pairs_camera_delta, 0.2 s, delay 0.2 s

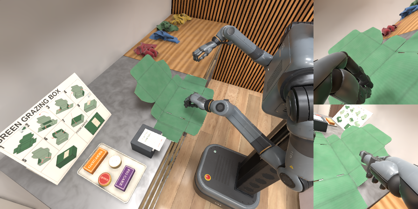R 302 -281 1074, -13 81 57, -98 -1 -22, 0, tips 67 95 80, 27 81 104, 6 85 111, -16 79 106. L 194 -1 940, -32 36 87, 64 77 -8, 0, tips 15 -42 121, 24 -52 125, 6 -51 125, -13 -52 121. Base. Camera 1555, -1 -67 -75

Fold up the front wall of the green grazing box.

R: position x=+4 y=+0 z=-3 rotation rx=+0.2 ry=-0.2 rz=+0.2 thumb thumb_x=+0 thumb_y=+0 thumb_z=+0 index index_x=+0 index_y=+0 index_z=+0 middle middle_x=+0 middle_y=+0 middle_z=+0 ring ring_x=+0 ring_y=+0 ring_z=+0 | L: position x=+4 y=+0 z=-3 rotation rx=+0.2 ry=-0.2 rz=+0.2 thumb thumb_x=+0 thumb_y=+1 thumb_z=+0 index index_x=+0 index_y=+1 index_z=+0 middle middle_x=+0 middle_y=+1 middle_z=-1 ring ring_x=-1 ring_y=-1 ring_z=+0 | base forward=-54 left=+0 turn_left=-0.1
